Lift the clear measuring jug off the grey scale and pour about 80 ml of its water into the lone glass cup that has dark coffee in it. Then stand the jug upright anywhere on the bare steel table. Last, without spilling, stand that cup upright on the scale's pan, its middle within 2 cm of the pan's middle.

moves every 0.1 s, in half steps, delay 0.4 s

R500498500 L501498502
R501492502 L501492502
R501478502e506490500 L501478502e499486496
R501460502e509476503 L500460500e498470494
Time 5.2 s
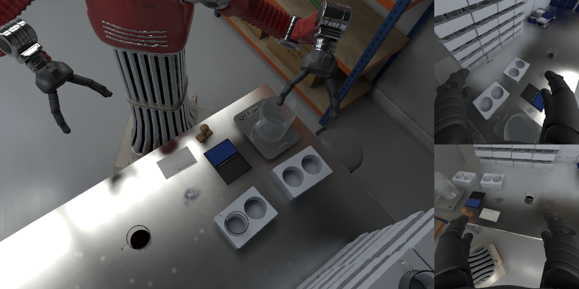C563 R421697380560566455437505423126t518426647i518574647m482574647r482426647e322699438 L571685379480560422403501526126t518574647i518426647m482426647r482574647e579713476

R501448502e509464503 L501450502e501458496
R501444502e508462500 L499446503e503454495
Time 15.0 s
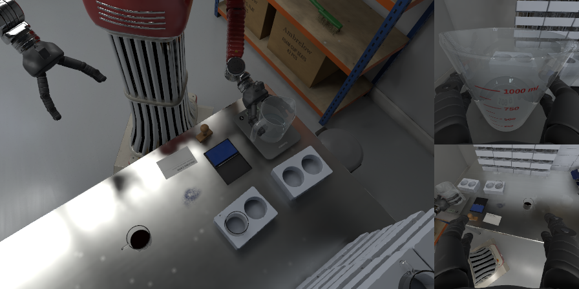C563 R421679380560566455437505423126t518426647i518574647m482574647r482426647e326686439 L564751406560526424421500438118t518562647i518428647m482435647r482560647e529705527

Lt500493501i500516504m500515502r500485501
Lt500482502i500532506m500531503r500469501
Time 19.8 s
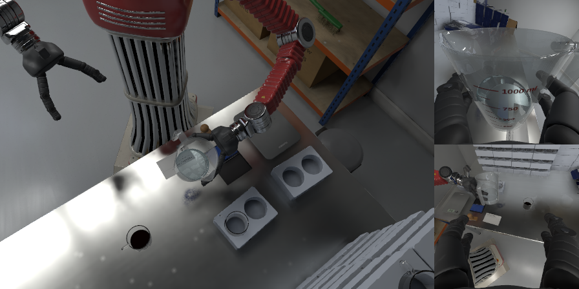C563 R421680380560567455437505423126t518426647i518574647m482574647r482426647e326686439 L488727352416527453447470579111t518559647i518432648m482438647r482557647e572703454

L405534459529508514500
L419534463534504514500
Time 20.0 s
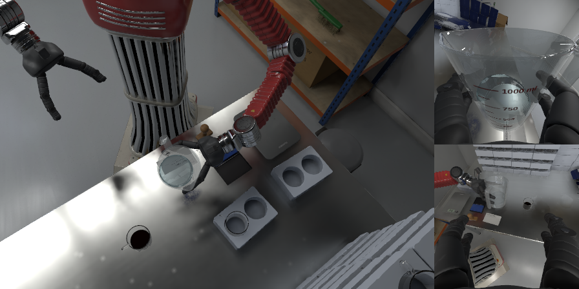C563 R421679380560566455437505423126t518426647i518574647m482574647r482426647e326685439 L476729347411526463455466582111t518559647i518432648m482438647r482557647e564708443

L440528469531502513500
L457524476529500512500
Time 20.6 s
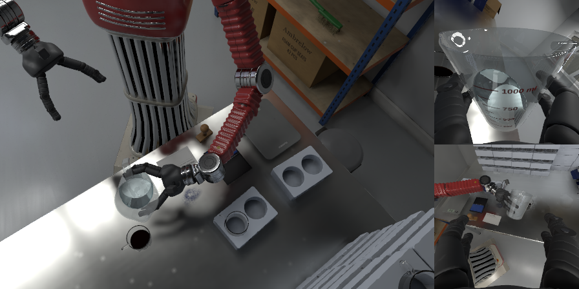C563 R421680380560567455437505423126t518426647i518574647m482574647r482426647e326685439 L450740335405522479469435569111t518559647i518432648m482438647r482557647e539714423

L489504493512500505500i500537504m500541500r500461498
L490504495510500505500
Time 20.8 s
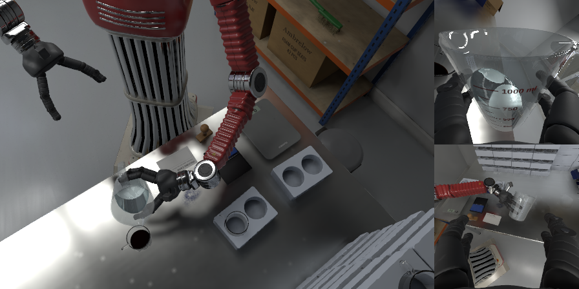C563 R421680379560566455437505423126t518426647i518574647m482574647r482426647e326685439 L448742334404521480471429565111t518559647i518432648m482438647r482557647e535714420

L492504496509500503500
L497502497507500502500
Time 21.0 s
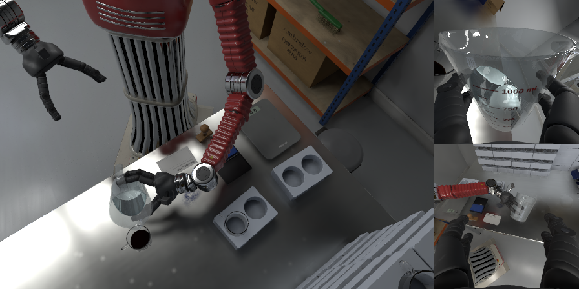C563 R421680380560566455437505423126t518426647i518574647m482574647r482426647e326685439 L446743333404520481472426561111t518559647i518432648m482438647r482557647e533714419

hold
hold
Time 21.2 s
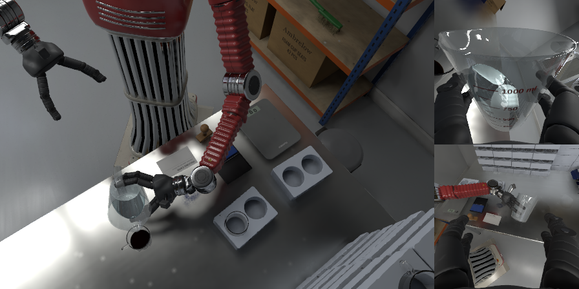C563 R421680379560566455437505423126t518426647i518574647m482574647r482426647e326685439 L445744332404519482474423558111t518559647i518432648m482438647r482557647e531713418

hold
hold
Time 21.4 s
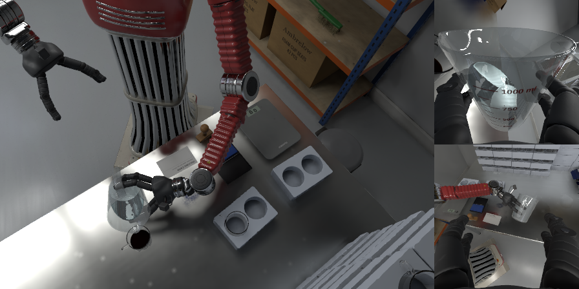C563 R421680380560566455437505423126t518426647i518574647m482574647r482426647e326685439 L445745331403518482475421556111t518558647i518432648m482438647r482557647e529713417

hold
L501494504
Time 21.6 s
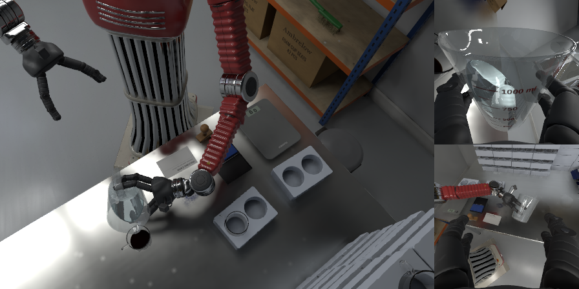C563 R421680380560566455437505423126t518426647i518574647m482574647r482426647e326685439 L445745331403518482475421556111t518558647i518432648m482438647r482557647e529713417

hold
hold
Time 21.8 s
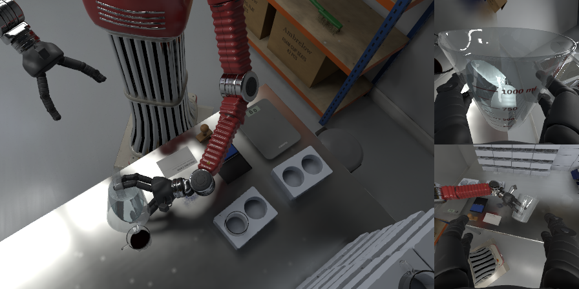C563 R421680380560566455437505423126t518426647i518574647m482574647r482426647e326685439 L445745331403518482475421556111t518558647i518432648m482438647r482557647e529713417

hold
hold
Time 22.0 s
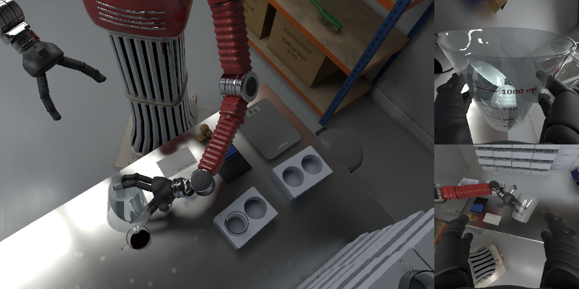C563 R421680380560566455437505423126t518426647i518574647m482574647r482426647e326685439 L445745331403519482475421556111t518558647i518432648m482438647r482557647e529713417

hold
hold
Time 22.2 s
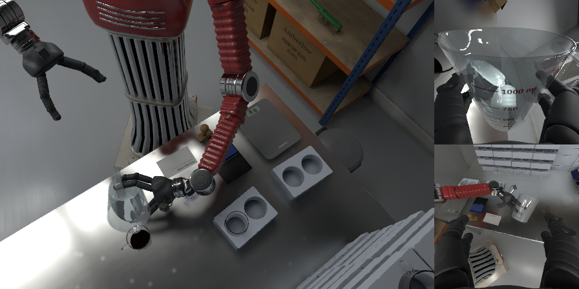C563 R421680380560566455437505423126t518426647i518574647m482574647r482426647e326685439 L445745332403519482475421556111t518558647i518432648m482438647r482557647e530713417

hold
hold
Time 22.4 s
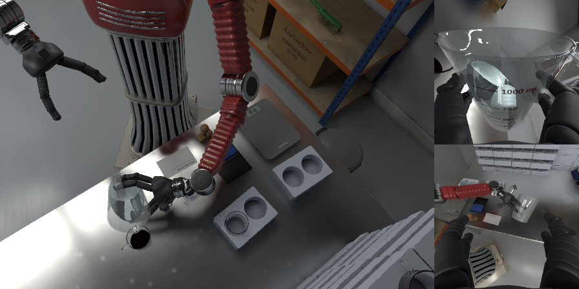C563 R421680380560566455437505423126t518426647i518574647m482574647r482426647e326685439 L445745332403519482475421556111t518558647i518432648m482438647r482557647e530713417

L499504503508500504500
L498510501517502507500
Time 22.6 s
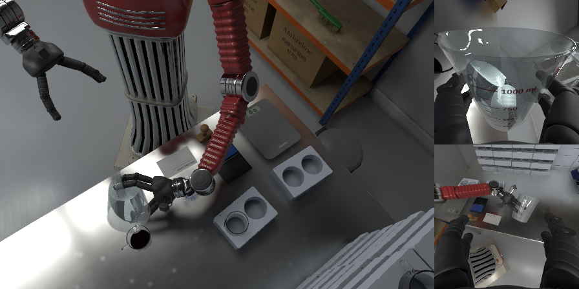C563 R421680380560566455437505423126t518426647i518574647m482574647r482426647e326685439 L445745332403519482475421556111t518558647i518432648m482438647r482557647e530713417

L500500500519502509500
L502484499519500507500
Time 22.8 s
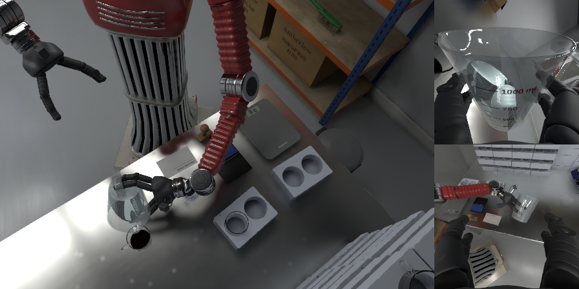C563 R421680380560566455437505423126t518426647i518574647m482574647r482426647e326685439 L445745332403519482475421556111t518558647i518432648m482438647r482557647e530713417

L502482499516500505500
L502484499512500505500
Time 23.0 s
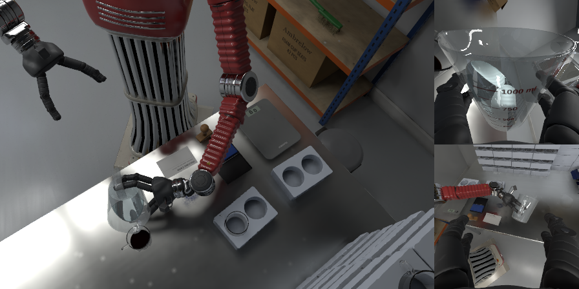C563 R421680380560566455437505423126t518426647i518574647m482574647r482426647e326685439 L444746332403517484477417551111t518558647i518432648m482438647r482557647e528713416

L500486500508500504500
L500488500505500503500
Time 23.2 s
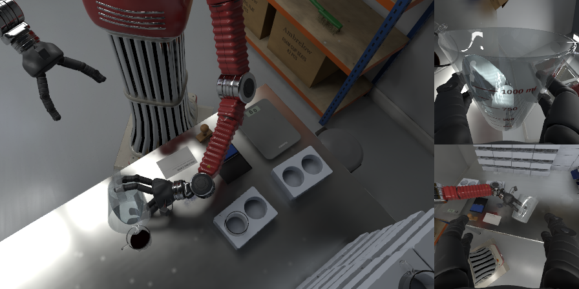C563 R421680379560566455437505423126t518426647i518574647m482574647r482426647e326685439 L445745331402515485480413544111t518558647i518432648m482438647r482557647e527713415

hold
L503494501503500501500
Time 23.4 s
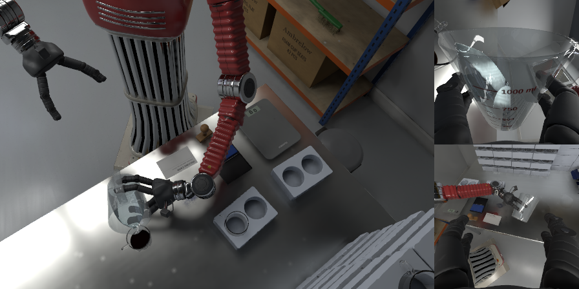C563 R421680380560566455437505423126t518426647i518574647m482574647r482426647e326685439 L445744331402514486481410540111t518558647i518432648m482438647r482557647e527712414

hold
L500494500
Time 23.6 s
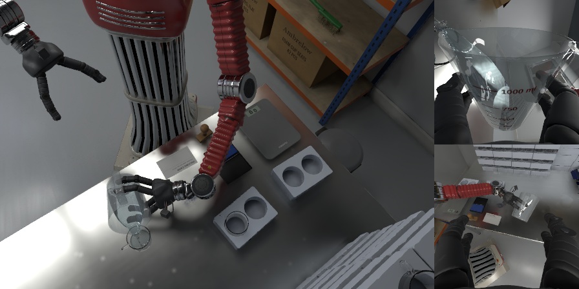C563 R421680379560566455437505423126t518426647i518574647m482574647r482426647e326685439 L445743331402514486482409538111t518558647i518432648m482438647r482557647e527712414

hold
L501494502502500499500
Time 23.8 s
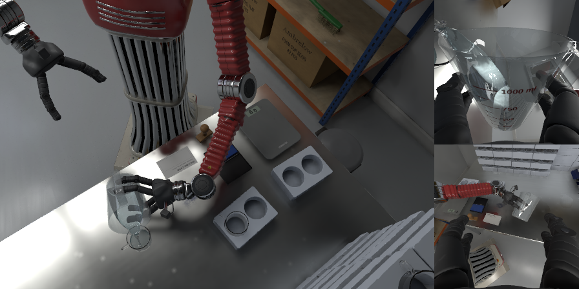C563 R421680380560566455437505423126t518426647i518574647m482574647r482426647e326685439 L445743331402513486482409537111t518558647i518432648m482438647r482557647e527712414

hold
hold
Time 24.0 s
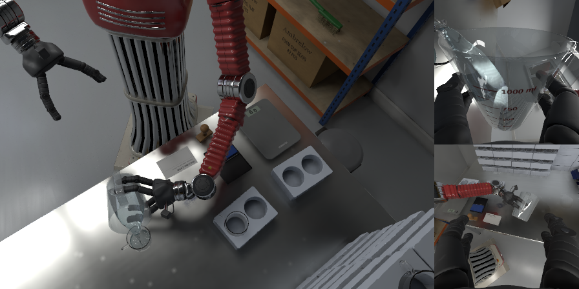C563 R421680380560566455437505423126t518426647i518574647m482574647r482426647e326685439 L445743331402513486483409537111t518558647i518432648m482438647r482557647e527712414

hold
L501494502501500502500
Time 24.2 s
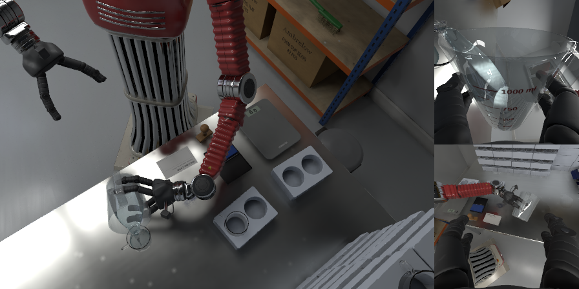C563 R421680380560566455437505423126t518426647i518574647m482574647r482426647e326685439 L445743331402513487483409537111t518558647i518432648m482438647r482557647e527712414

hold
hold
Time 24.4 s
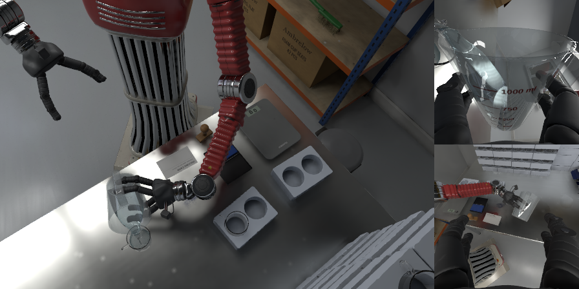C563 R421680380560566455437505423126t518426647i518574647m482574647r482426647e326685439 L445743331402514487482409536111t518558647i518432648m482438647r482557647e528712414

L500494500502500499500
Li499536504m499542499r499461497
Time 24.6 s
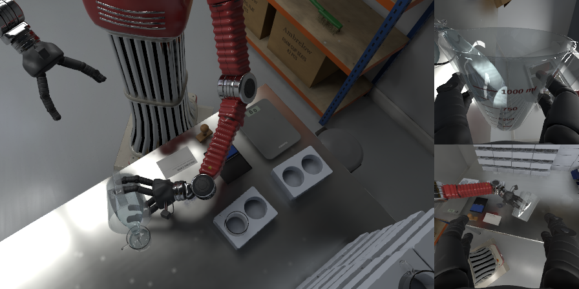C563 R421680380560566455437505423126t518426647i518574647m482574647r482426647e326685439 L445742331402513487483408536111t518558647i518432648m482438647r482557647e527712414

hold
hold
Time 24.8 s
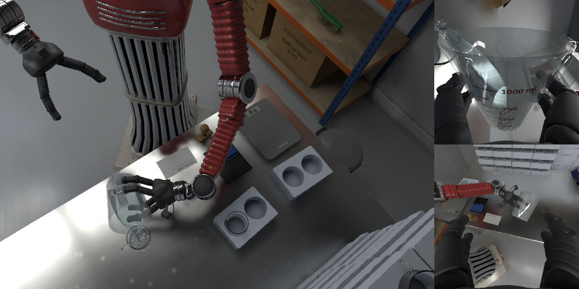C563 R421680380560566455437505423126t518426647i518574647m482574647r482426647e326685439 L445742331402513487483408536111t518558647i518432648m482438647r482557647e527712414

L501494502501500502500
hold
